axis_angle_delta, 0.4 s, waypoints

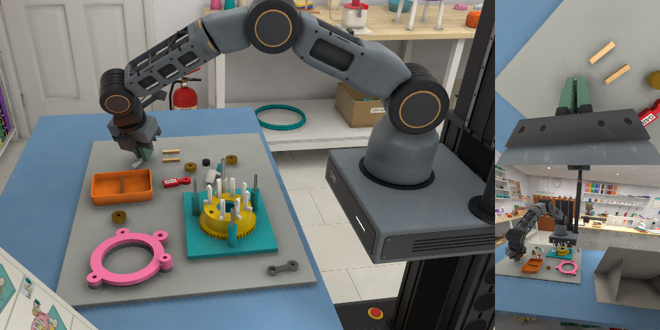R 598 -177 30, -20 -33 -92, -86 50 0, 5. Base. Camera 529 799 573, -15 -84 -52, -99 16 3

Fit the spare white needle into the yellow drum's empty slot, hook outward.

position: 0.0 0.0 -0.2; rotation: 0.13 -0.20 0.97 0.4; gripper: 2.0
